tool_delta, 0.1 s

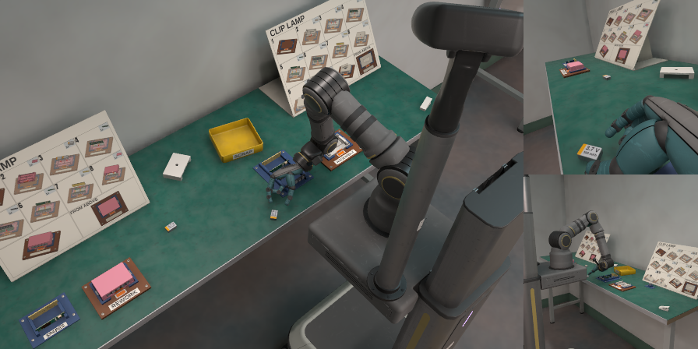R 34 1214 914, -14 62 -77, -98 0 18, 21, tips 13 16 105, 13 62 105, 5 36 63. Base. Camera 1252, -1 77 64, 100 1 0

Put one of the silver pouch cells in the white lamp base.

R500502505500500500501t500500500i500500500m500500500 B500500500
